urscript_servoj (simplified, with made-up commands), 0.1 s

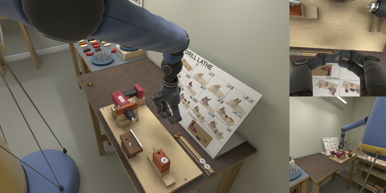R joints 89 68 -116 94 -62 -4 29, 672 -608 112, 1 -1 -100, 6 100 -1, 8, tips 0 -18 159, 15 12 160, -15 12 160. Torso joints 938. Base. Camera 244 -1098 749, 42 66 -63, 85 -53 0
servoj([1.5466, 1.1847, -2.0234, 1.6452, -1.0893, -0.0656, 0.5141])
rq_move(241)
set_thumb([0.000, -0.018, 0.159])
set_index([0.015, 0.012, 0.160])
set_middle([-0.015, 0.012, 0.160])
set_torso([0.938])
set_base([0.000, 0.000, 0.0000])

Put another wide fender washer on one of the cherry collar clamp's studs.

servoj([1.5666, 1.1967, -2.0001, 1.7656, -1.1444, -0.0958, 0.6132])
rq_move(245)
set_thumb([0.000, -0.017, 0.158])
set_index([0.015, 0.011, 0.160])
set_middle([-0.015, 0.010, 0.160])
set_torso([0.944])
set_base([0.000, 0.000, -0.0001])
